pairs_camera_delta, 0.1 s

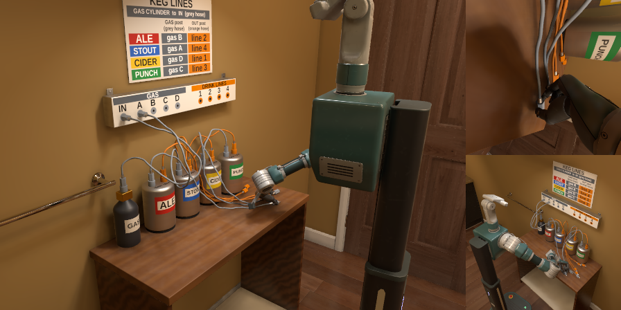R 176 205 1623, 66 53 54, -57 -11 81, 8, tips 15 30 125, 15 64 126, 6 44 75, -10 40 66, -21 39 59. Base. Camera 727, 1 -95 -32

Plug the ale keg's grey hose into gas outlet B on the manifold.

position x=+2 y=+6 z=-1 rotation rx=-1.0 ry=+0.0 rz=-0.3 grip=-8 thumb thumb_x=+2 thumb_y=+23 thumb_z=-9 index index_x=+4 index_y=-24 index_z=-10 middle middle_x=+0 middle_y=+0 middle_z=-2 ring ring_x=+0 ring_y=+0 ring_z=-2 little little_x=+0 little_y=+0 little_z=-2 | base forward=+0 left=+0 turn_left=+0.0
